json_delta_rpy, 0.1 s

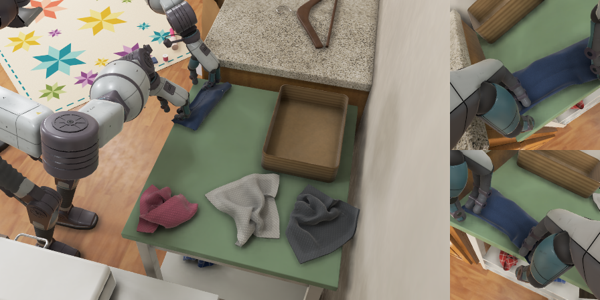R 573 155 27, -20 21 -96, 98 1 -21, 20, tips 22 37 153, 30 78 155, 5 78 154. L 627 317 25, -21 3 -98, -97 13 21, 20, tips 21 -38 153, 29 -78 154, 6 -78 154. Camera 1004 -855 1079, -16 63 -76, 97 23 -1

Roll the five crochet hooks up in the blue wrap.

{"right": {"position": {"x": 0.0, "y": 0.0, "z": 3.0}, "grip": 0.18, "middle": {"middle_x": 1.2, "middle_y": 0.2, "middle_z": 0.7}}, "left": {"position": {"x": -0.1, "y": 0.3, "z": 2.5}}}
